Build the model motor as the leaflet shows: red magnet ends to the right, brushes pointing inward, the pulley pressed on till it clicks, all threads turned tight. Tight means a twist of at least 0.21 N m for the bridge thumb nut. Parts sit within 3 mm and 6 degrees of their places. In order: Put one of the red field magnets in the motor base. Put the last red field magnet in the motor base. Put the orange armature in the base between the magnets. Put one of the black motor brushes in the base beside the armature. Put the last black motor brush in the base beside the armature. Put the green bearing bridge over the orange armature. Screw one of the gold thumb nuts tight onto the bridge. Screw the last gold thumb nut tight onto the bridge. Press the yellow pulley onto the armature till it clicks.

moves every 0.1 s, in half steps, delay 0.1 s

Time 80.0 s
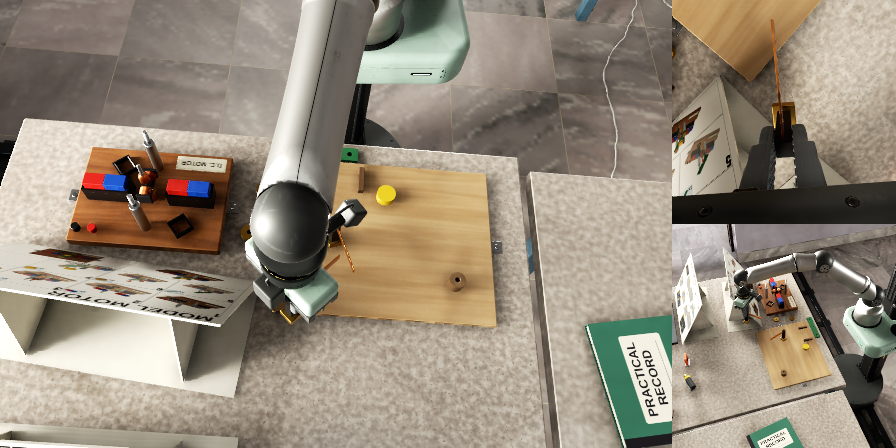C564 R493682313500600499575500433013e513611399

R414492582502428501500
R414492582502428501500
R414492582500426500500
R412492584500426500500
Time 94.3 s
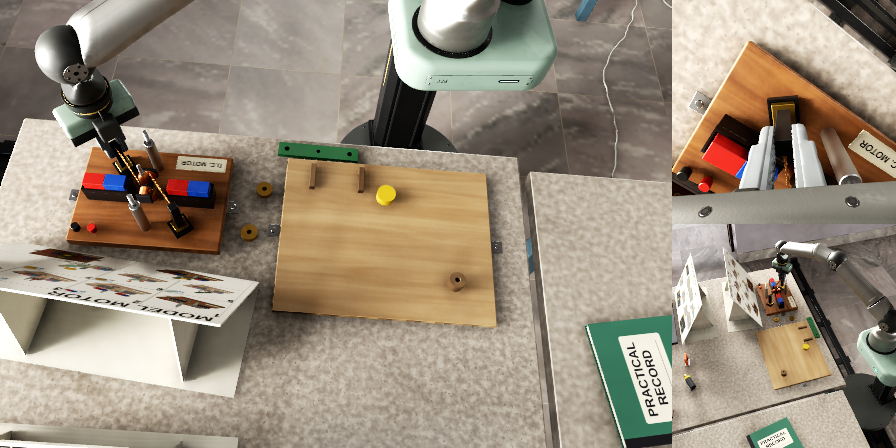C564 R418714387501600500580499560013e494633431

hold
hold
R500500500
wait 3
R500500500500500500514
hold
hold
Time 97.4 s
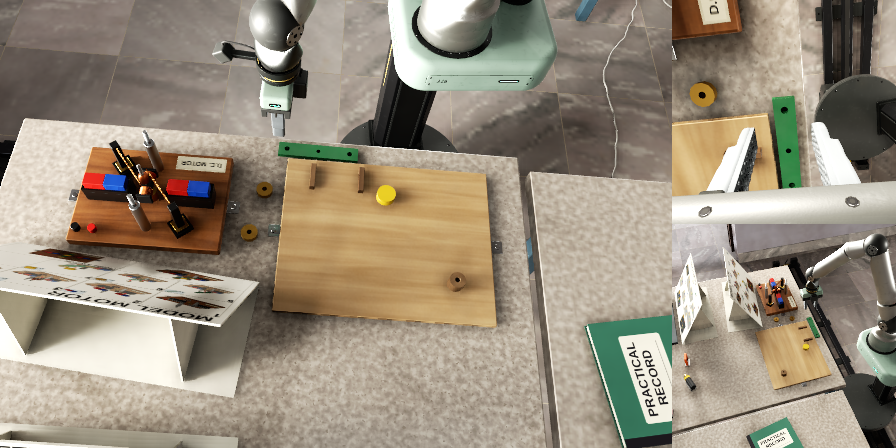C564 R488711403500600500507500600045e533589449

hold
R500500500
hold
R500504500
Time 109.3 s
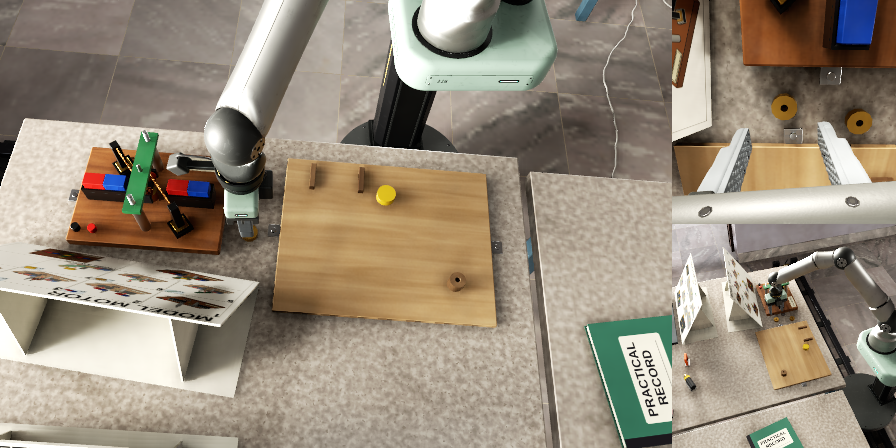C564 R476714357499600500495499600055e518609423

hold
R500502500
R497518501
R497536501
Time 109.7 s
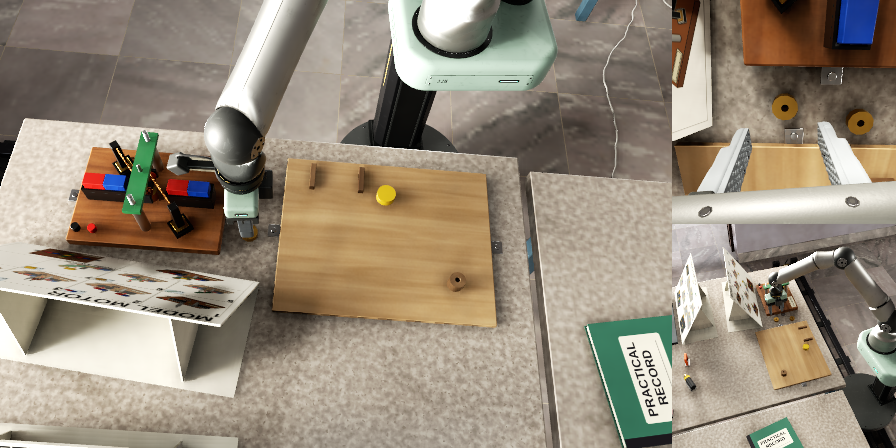C564 R476714357500600500495500600055e518609423

R497546501
R497546501
R497542501500502500500
R500536500
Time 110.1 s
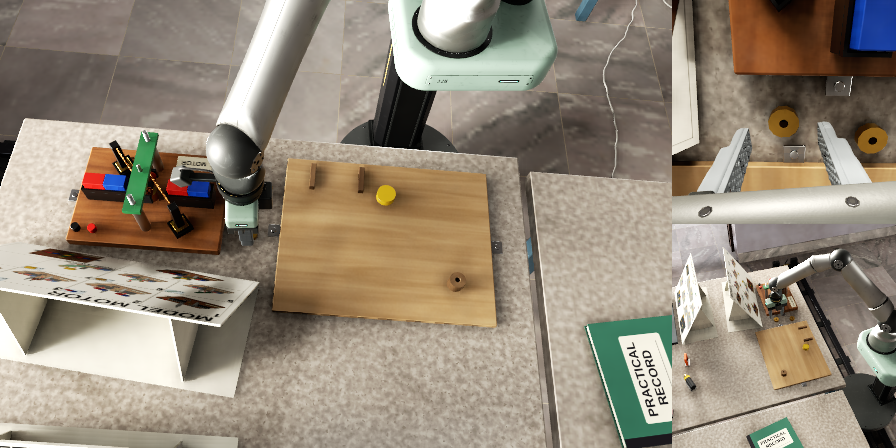C564 R475724357500600500495500600055e515613421

R500532500
R500528500
R500516500
R500506500
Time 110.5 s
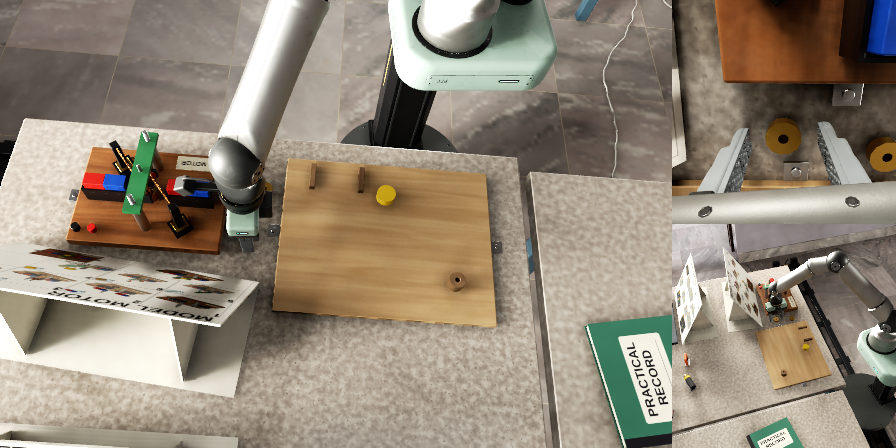C564 R475731357500600500496500600055e513617418

hold
hold
R500500500500500500460
R500500500500500500460
R500500500500500500460
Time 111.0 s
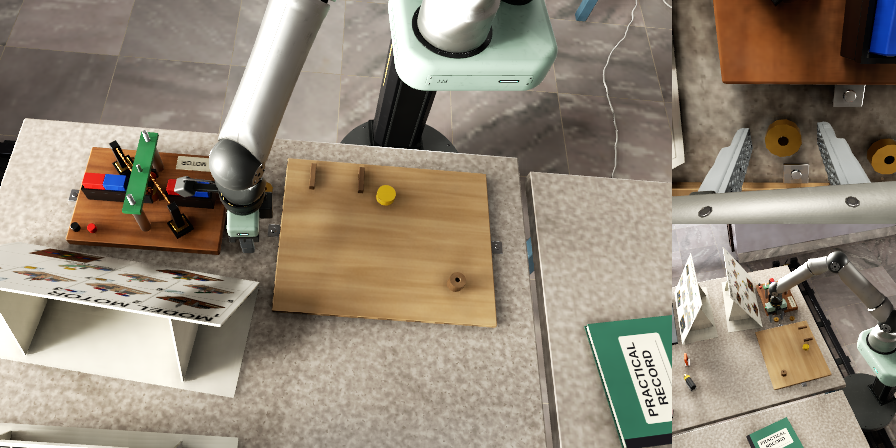C564 R475731357500600500496500600040e513617418

hold
hold
hold
R501472498
R501440498
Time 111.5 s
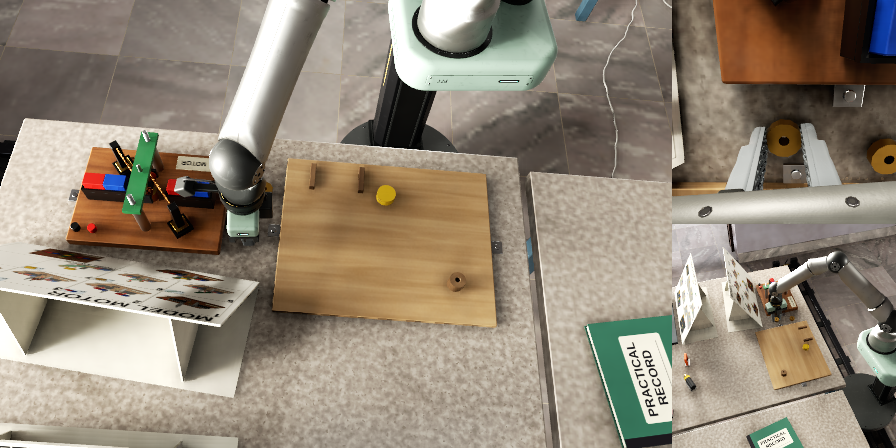C564 R475730357500600500496500600027e513617418

R500408500
R500388500
R500380500
R500386500
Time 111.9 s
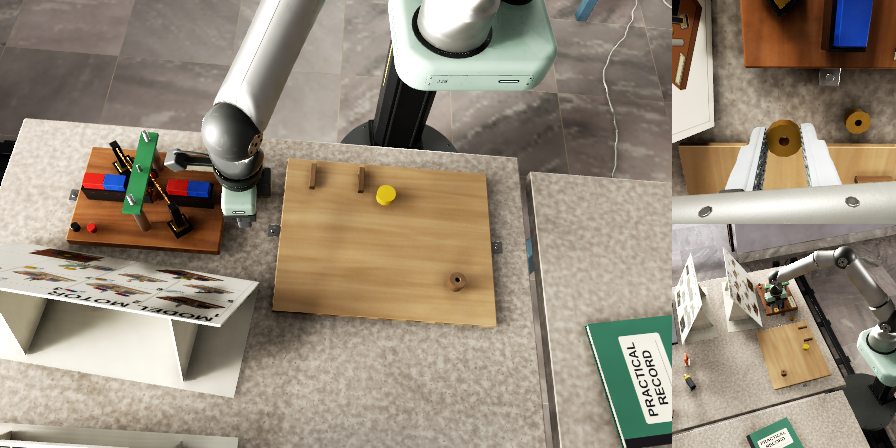C564 R475709357500600500496500600027e518608423

R500410500
R500438500
R500470500
hold
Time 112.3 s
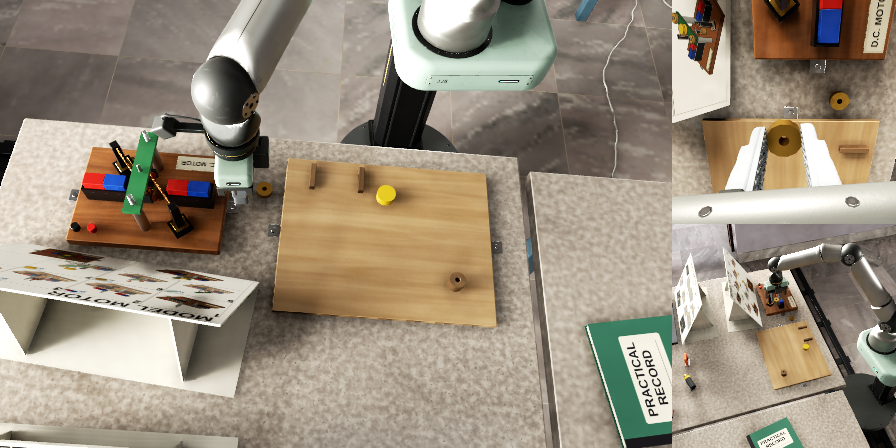C564 R475691357500600500496500600027e523602428

R500500500
hold
B500499500
B500492500
B498479500
R496502499501500498500 B496464500
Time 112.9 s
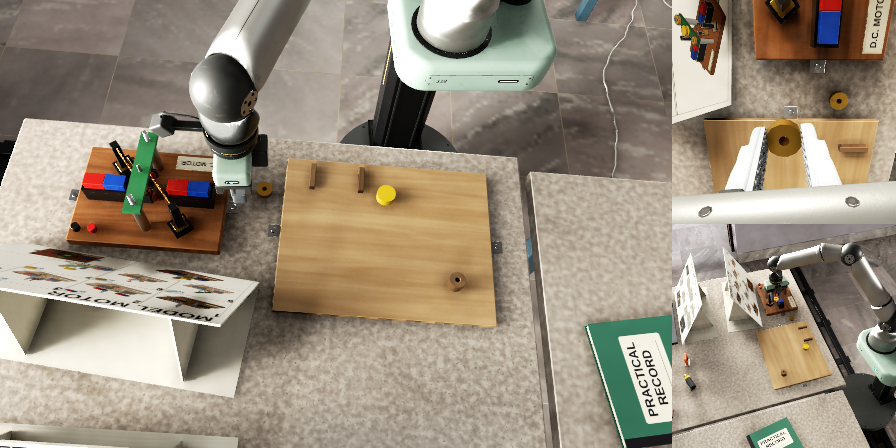C564 R474691357500600500496500600027e522602428

B495453501
R498502499 B494446501
B495443500
B495445500
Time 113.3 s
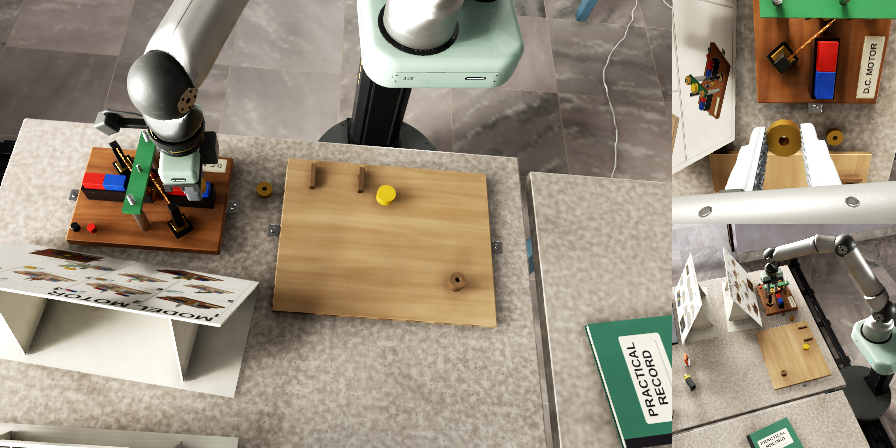C564 R455691358500600500496500600027e502602429

B494451501
B496462501
B498475500
B499490500
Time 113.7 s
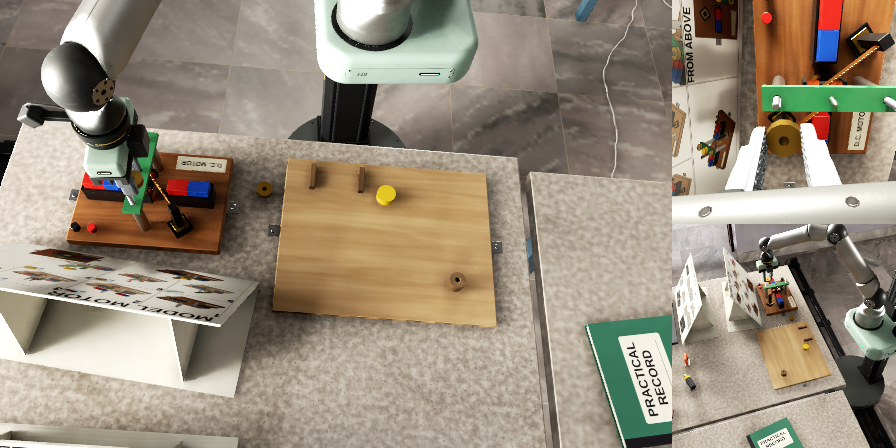C564 R433691359501600500496500600027e480602430

hold
R503498499
hold
hold
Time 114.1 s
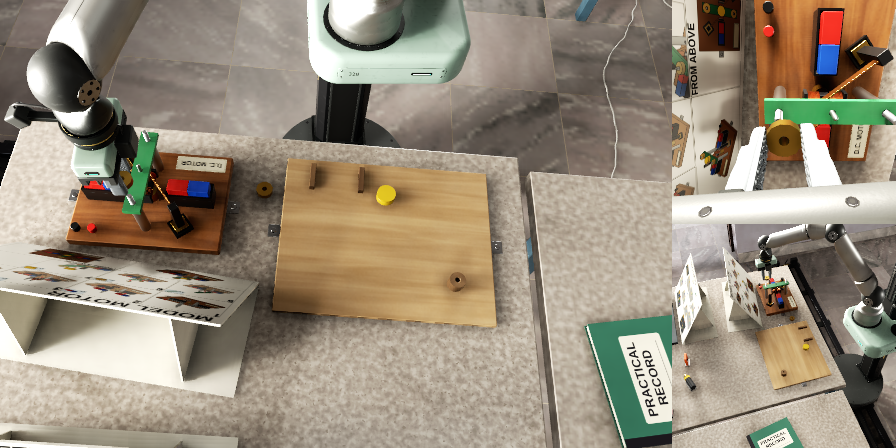C564 R431691359500600500496500600027e478602430

hold
R501498498500488500500
R501496496500474500500
R502502494500464500500
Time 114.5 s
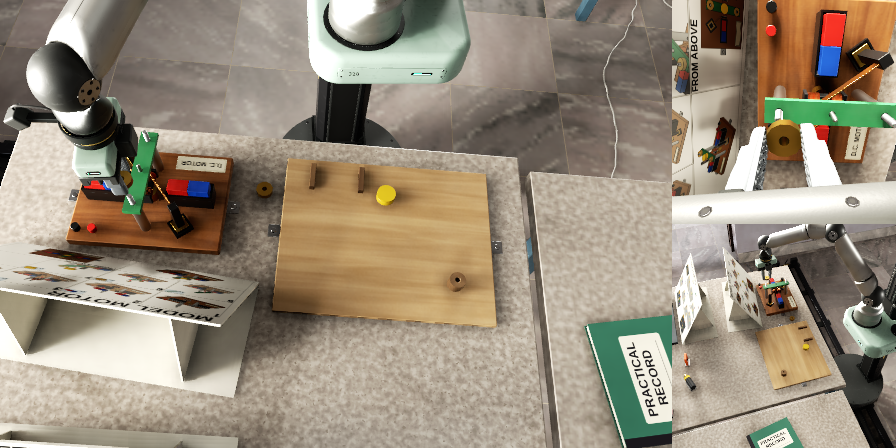C564 R431691359500600500489500599027e478602430

R503510492500460500500
R502520494500472500500
R501526498
R500518500
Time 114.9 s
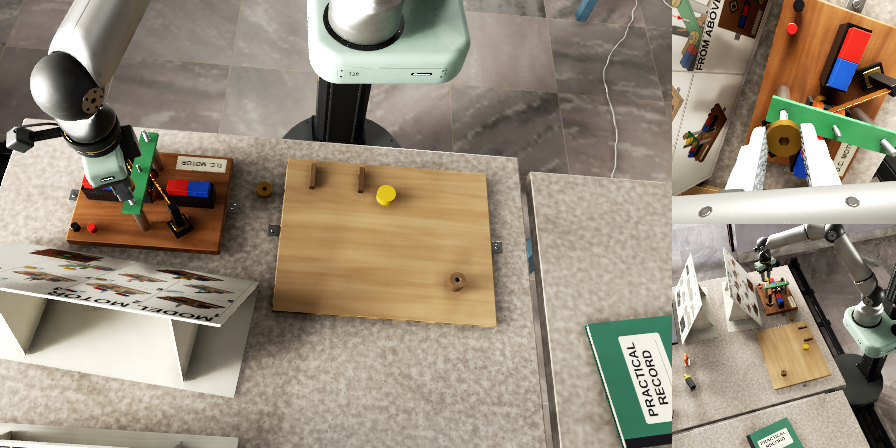C564 R431694358500600501467500594027e476604430

hold
hold
R500500500
hold
R500504500499500502500
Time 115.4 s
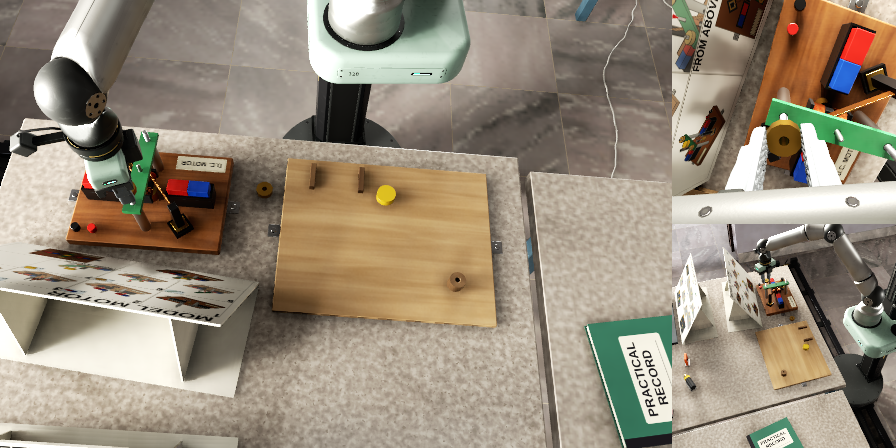C564 R431695358500600500467500594027e475604429

R500510500
R500512500
R500510500498500499500
R500510500
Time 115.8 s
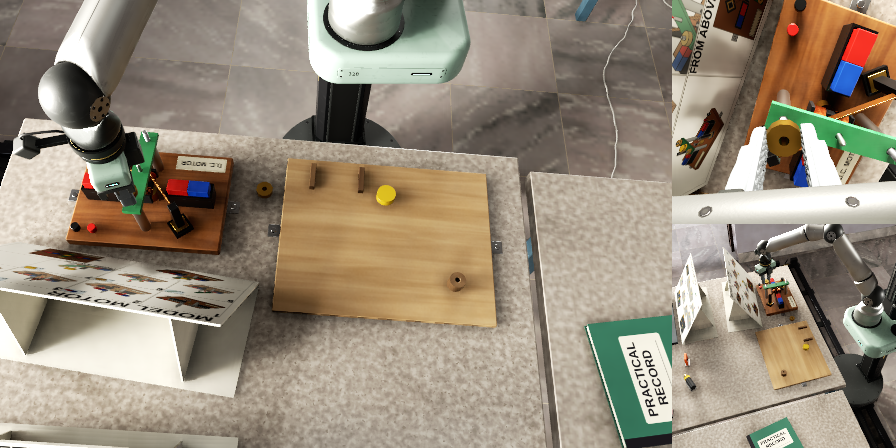C564 R431697358500600500467500594027e475604429

R500510500
R500512500
R500512500
R500510500
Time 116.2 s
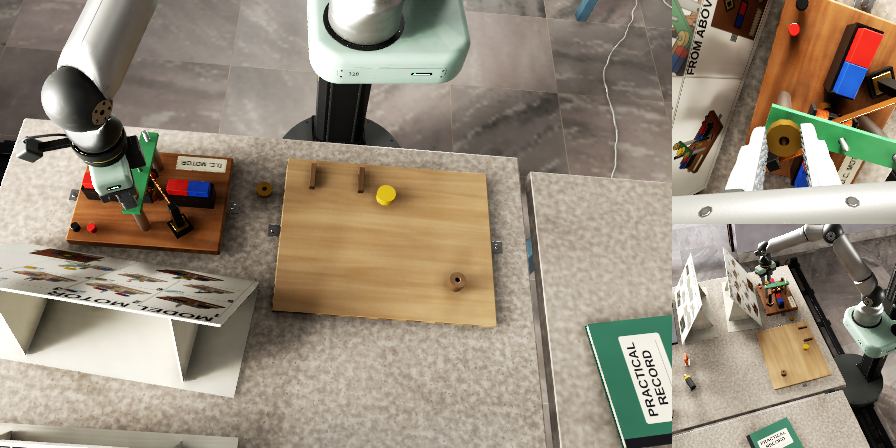C564 R431700358500600499467501594027e474605429

R500510500
R500510500
R500510500
R500508500
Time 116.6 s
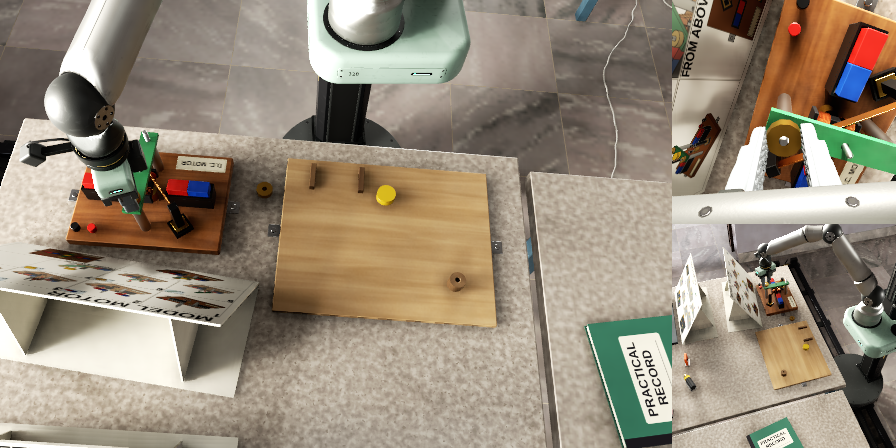C564 R431702357500600499467501594027e474606429

hold
hold
R502506501500528500500
R502506501500560500500
R502506501500586500500
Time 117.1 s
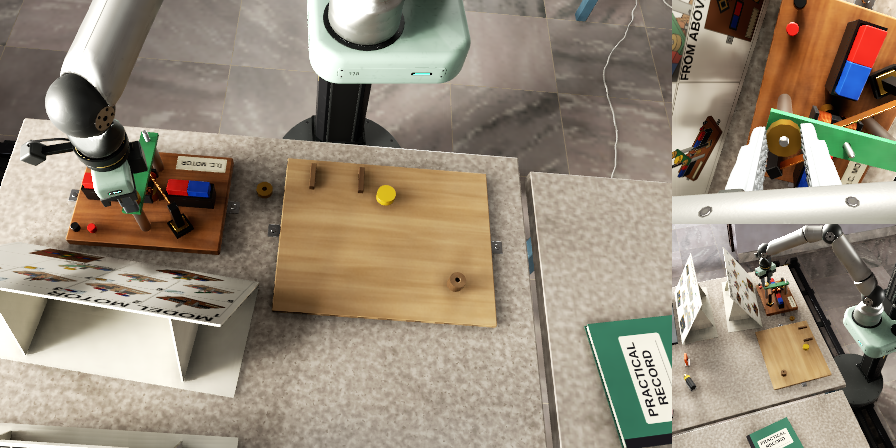C564 R431702357499600499475501597027e474606428

R502506501501604498500
R502506501501612498500
R502506501502614501500
R502506501502614501500
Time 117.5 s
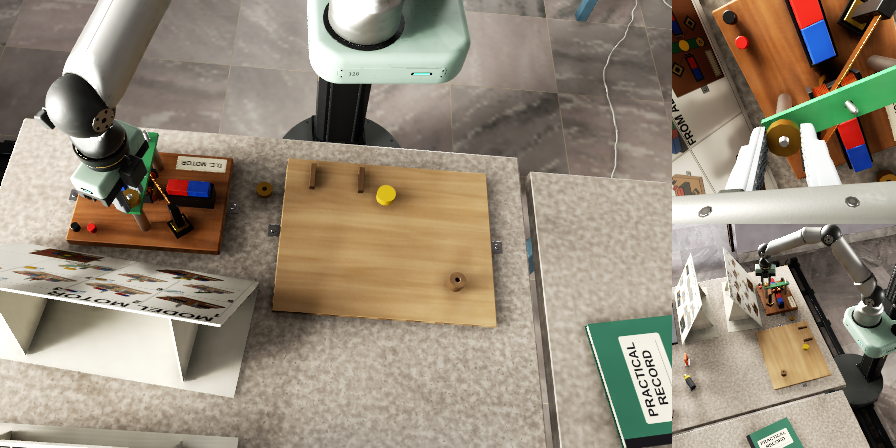C564 R431702358499600500547501588027e479605424

R502506501501614498500
R500506500501614498500
R500506500500614500500
R500506500500614500500
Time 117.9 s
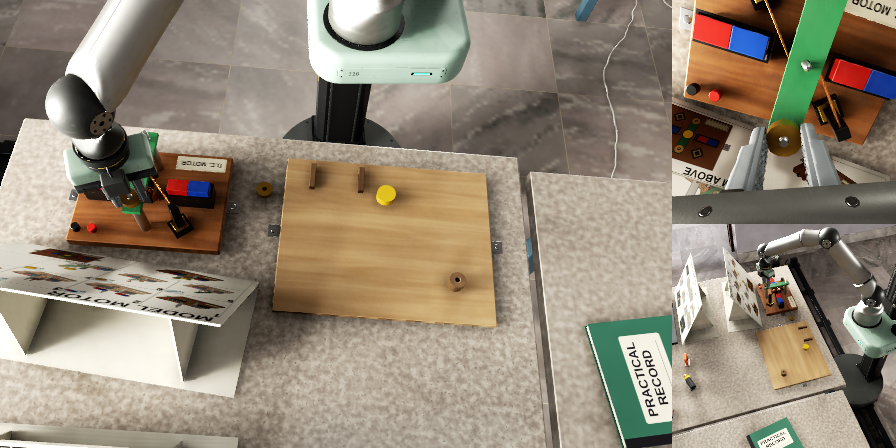C564 R431702358500600500598500521027e484605419

R500506500501614498500
R500506500500614500500
R500506500502614501500
R500506500501614498500
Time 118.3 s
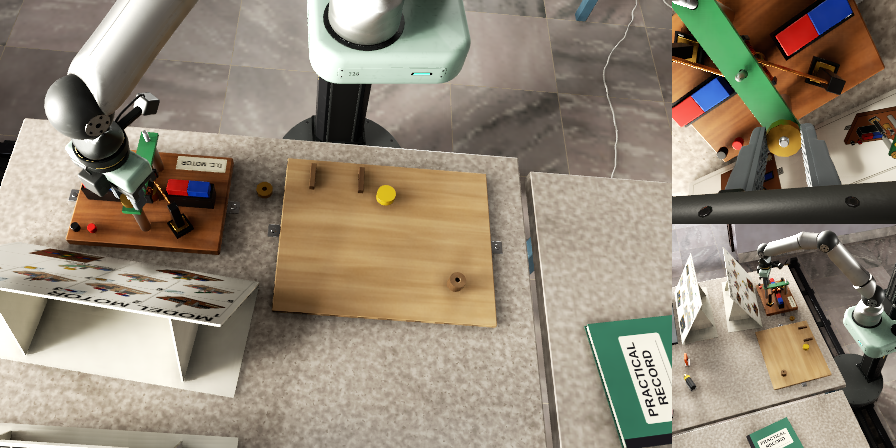C564 R431702358500600500580500439027e489605415

R500506500500614500500
R500506500502614501500
R500506500500614500500
R500504500500614500500
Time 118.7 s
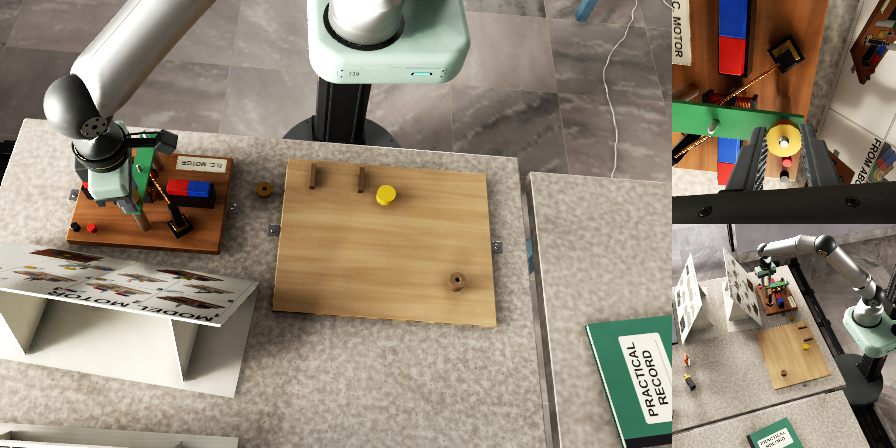C564 R431702358501600500505500400027e494607410

R500506500502614501500
R500506500502614501500
R500506500500614500500
R499506502500614500500
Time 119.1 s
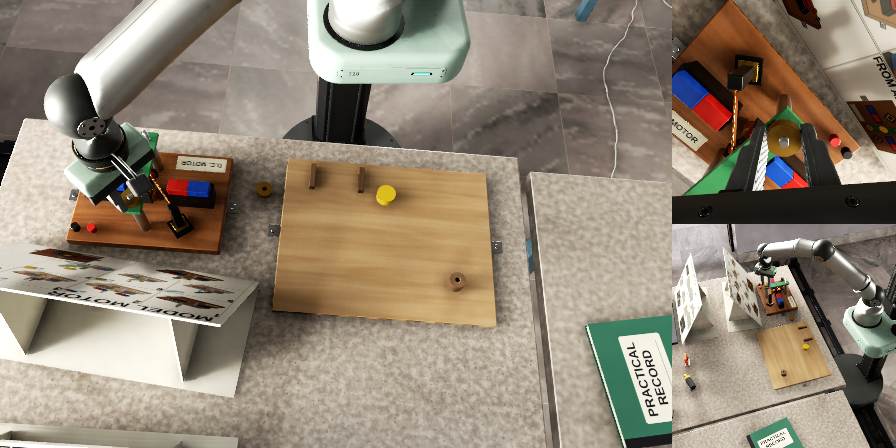C564 R431702357501600500427500431027e499609406

R499506502501612498500
R499504502500596500500
R499504502502572501500
R500504500503540499500
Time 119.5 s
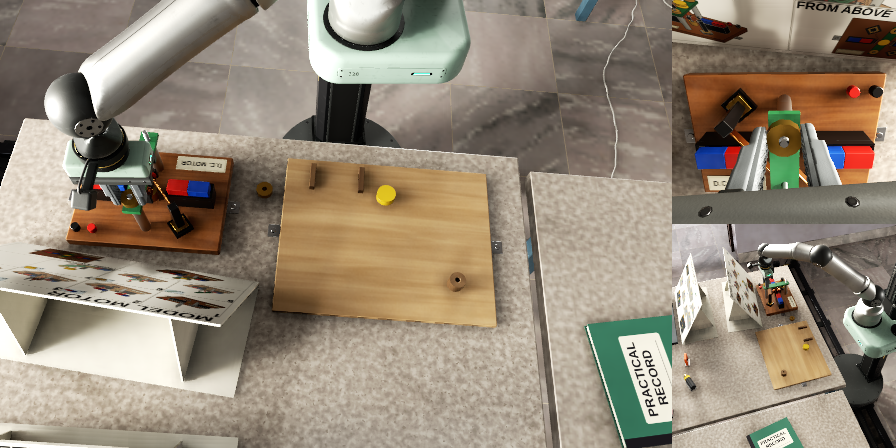C564 R431702357500600499400500505027e504611401

R500504500500516500500
R499504502500504500500
hold
R500500500
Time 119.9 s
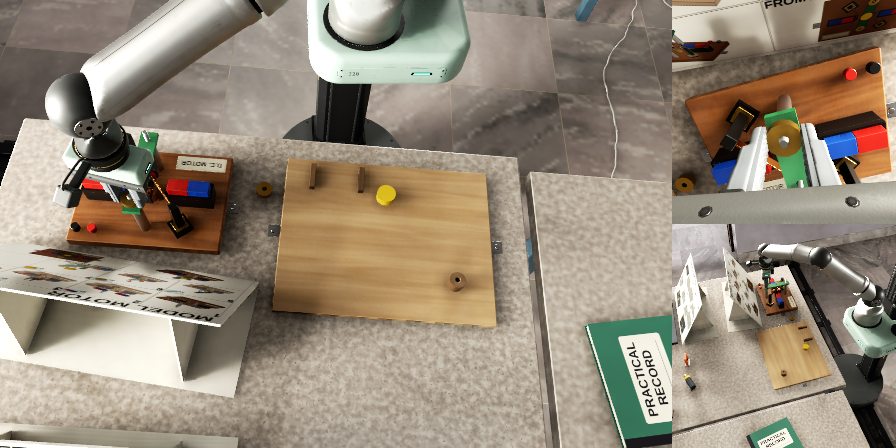C564 R431702357500600499403500523027e505612400

hold
hold
hold
R500500500500500500513
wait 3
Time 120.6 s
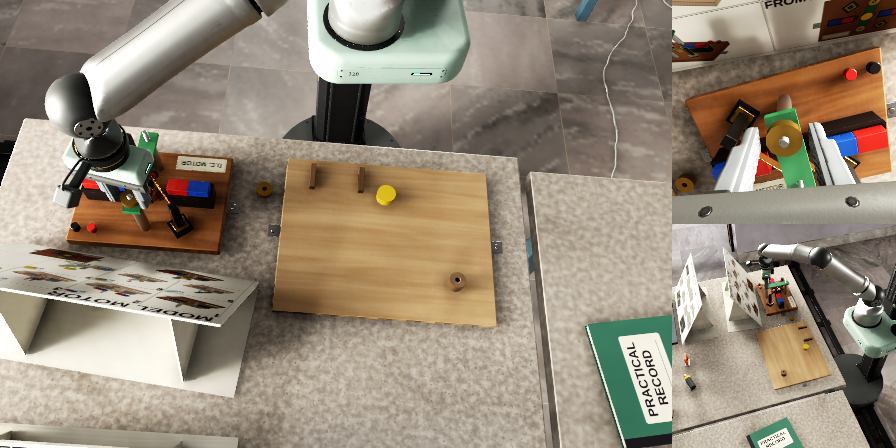C564 R431702357500600499403500523040e505612400

R500500500500498500500
R500502500500476500500
R502504501502448501500
R501502503502422501500
R500498500500400500500
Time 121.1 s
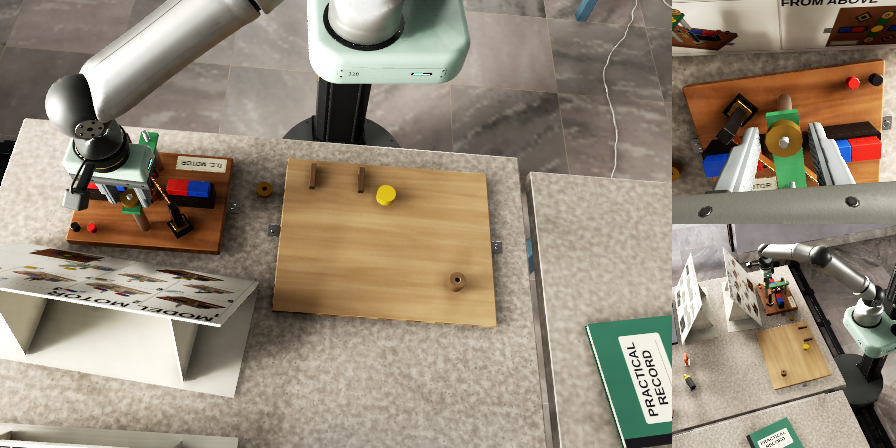C564 R431703357500600500400500504040e504612401

R500496500500390500500
R500498500500390500500
R500498500500390500500
R500500500500388500500
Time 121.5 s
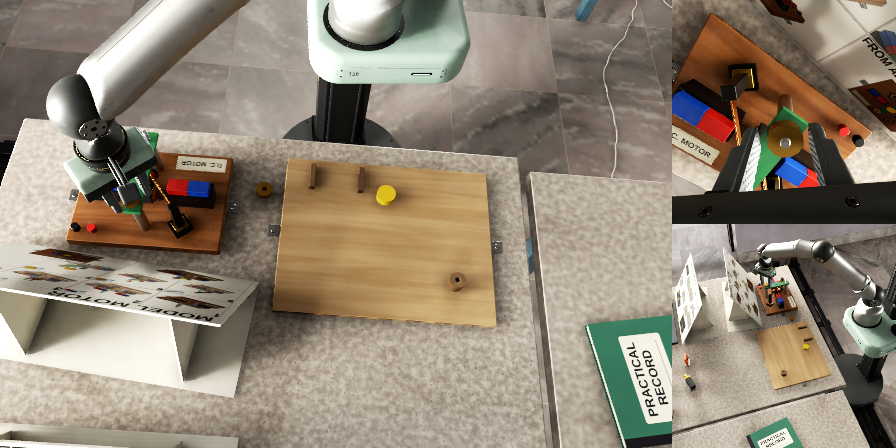C564 R431703357500600500428500431040e499608406

R500500500501388498500
R500500500501390498500
R500500500500390500500
R500500500500388500500
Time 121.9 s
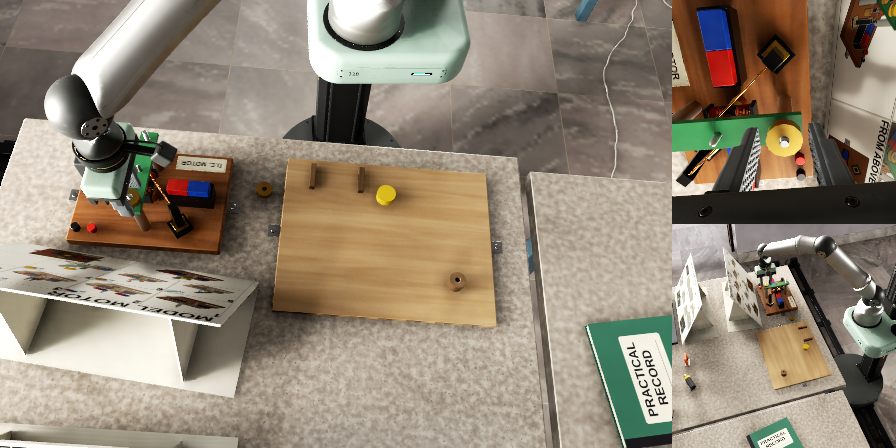C564 R431702358500600500506500400040e494606411

R499500502500388500500
R500500500498390499500
R500500500500390500500
R500500500500388500500
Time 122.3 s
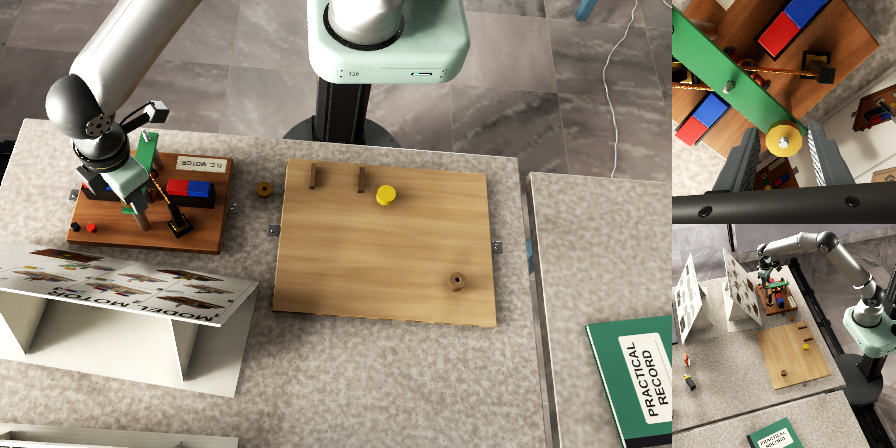C564 R431702358500600500579500439040e489605416

R500500500500388500500
R499500502500390500500
R500500500500390500500
R500500500500388500500
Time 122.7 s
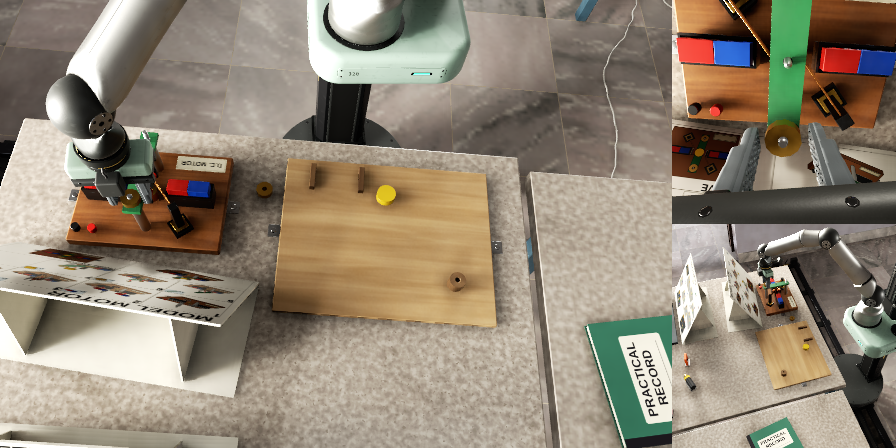C564 R431703358500600500598500520040e484604420

R500500500500388500500
R500500500500390500500
R500500500501390498500
R500502500501390498500
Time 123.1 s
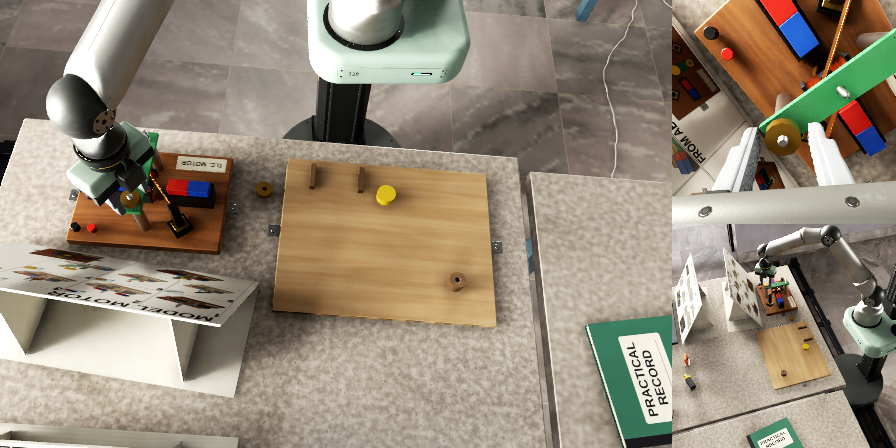C564 R431702358500600500549500587040e479605424

R500502500500404500500
R500500500498424499460
R500498500498454499500
hold
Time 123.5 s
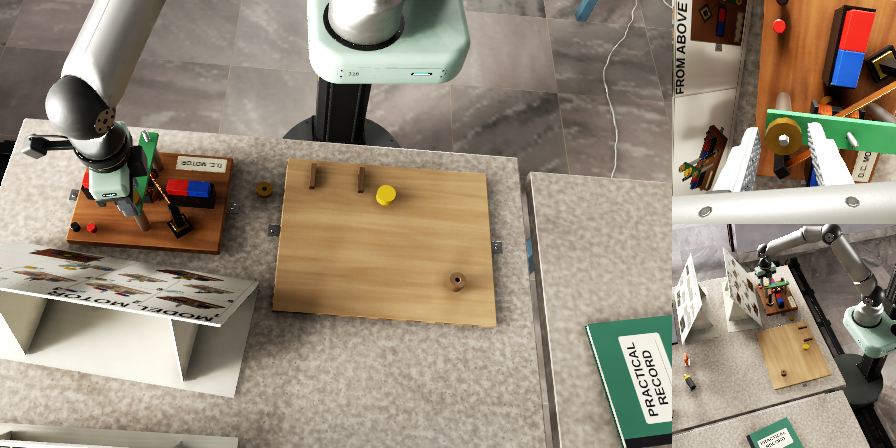C564 R431703358500600500478500598029e474606428

hold
hold
hold
R500500500500528500500
R500500500500560500500
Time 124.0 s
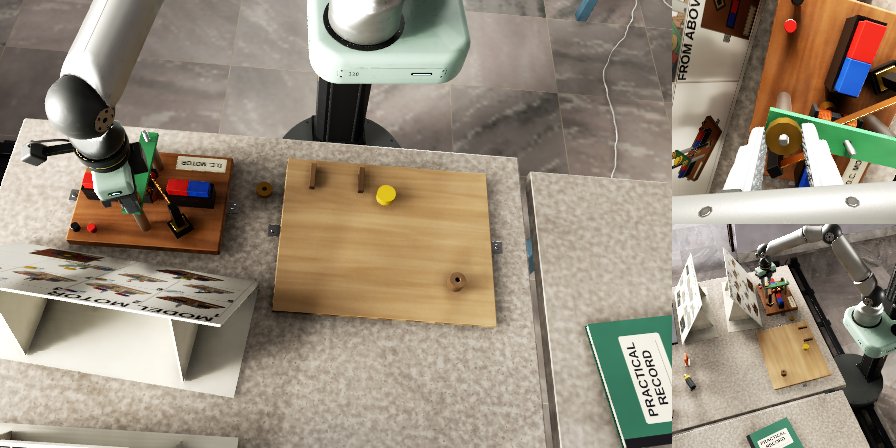C564 R431703358501600500471500596029e474606428

R500500500500586500500
R500500500502604501500
R499500502502610501500
R499500502502610501500
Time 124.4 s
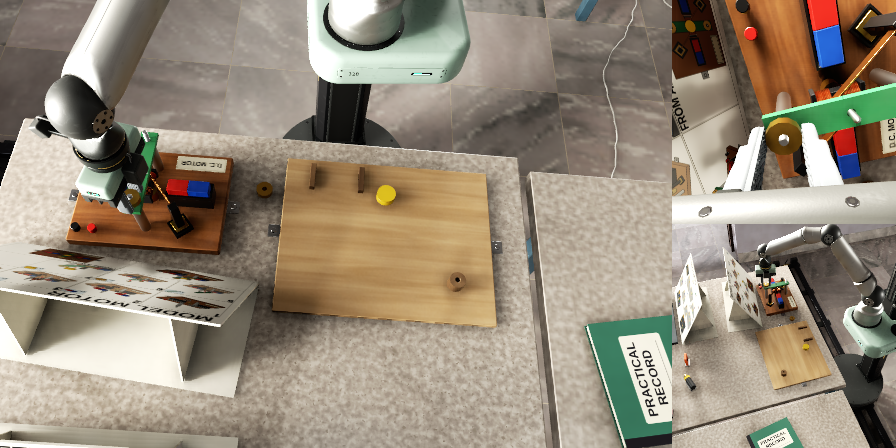C564 R431703357501600500532500595029e478605425

R499500502502610501500
R499500502502612501500
R501500503502612501500
R501500503502612501500
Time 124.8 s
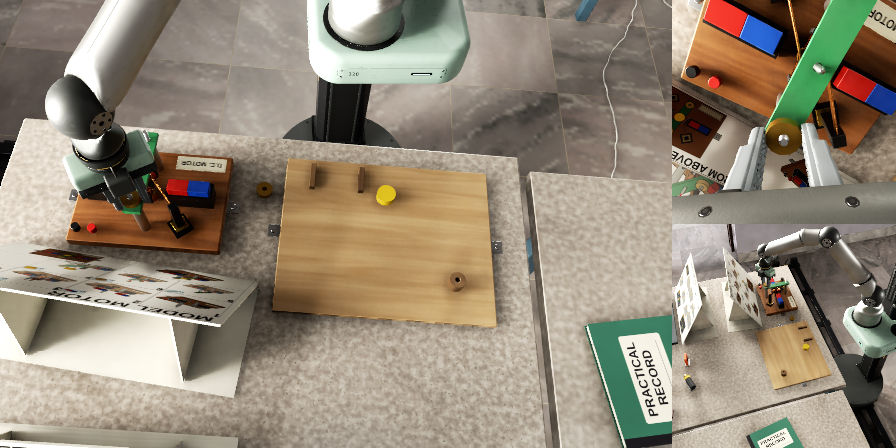C564 R431703357500600500593500538029e483605421

R501500503502612501500
R501500503502610501500
R501500503501610498500
R503500503501612498500
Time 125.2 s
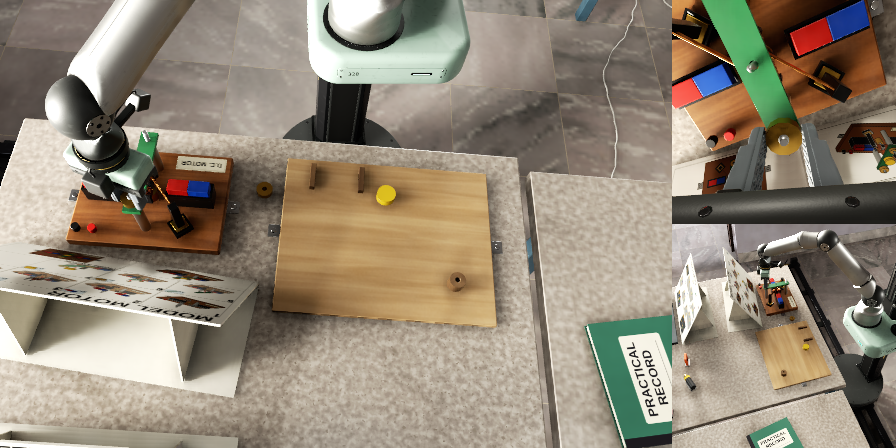C564 R431703357500600500589500455029e488605416

R503500503502612501500
R504500501503610499500
R504500501501612498500
R504500501500612500500
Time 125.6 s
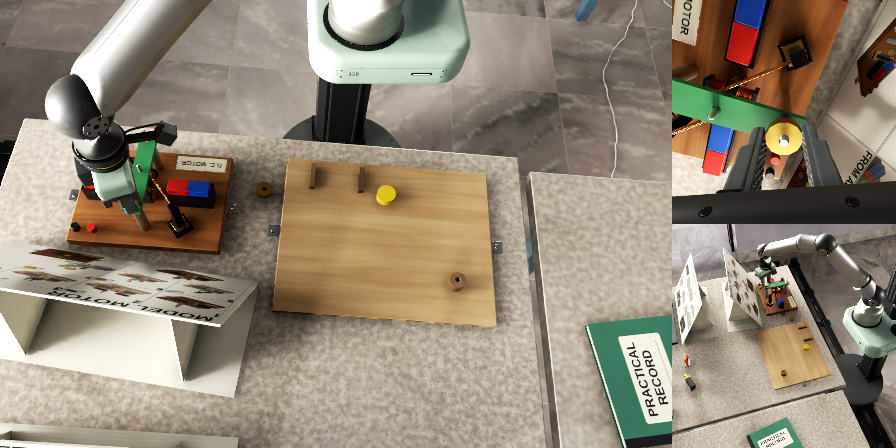C564 R431703357500600500524500403029e493606412

R504500501502610501500
R504500501501610498500
R504500499501612498500
R504500499500610500500
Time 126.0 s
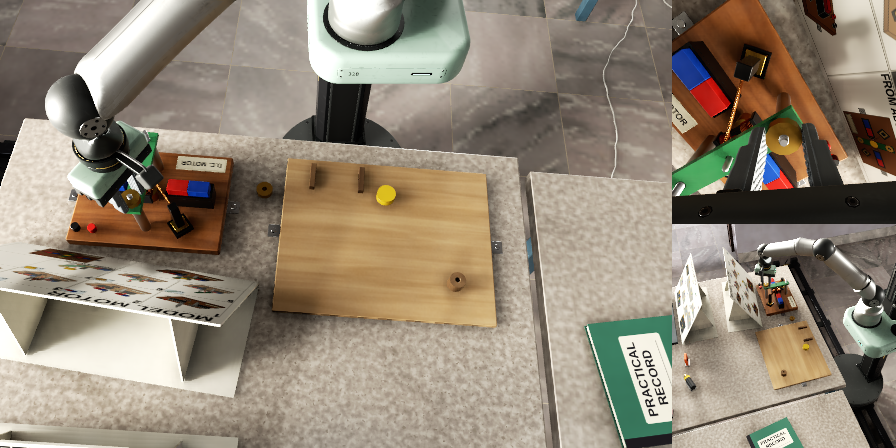C564 R431703358500600500442500419029e498608407

R503500499500610500500
R503500499501608498500
R503500499500592500500
R503500499500570500500
